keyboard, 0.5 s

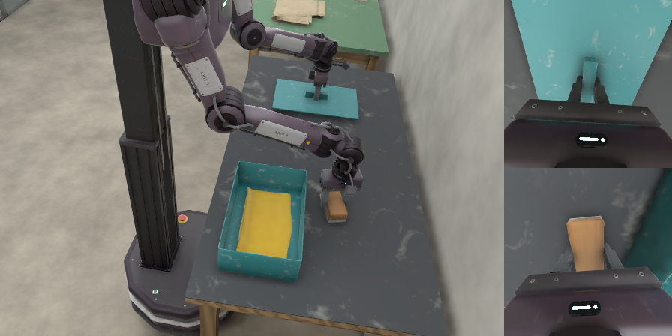R 311 931 852, -1 100 0, -99 -1 -11, 54. L 323 934 1432, -1 100 0, -13 0 -99, 20. Base. Camera 964, 5 69 73, 100 -7 0

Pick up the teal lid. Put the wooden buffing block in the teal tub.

R> a31 r95 s18 e2 x10 L> a43 r79 s50 x20
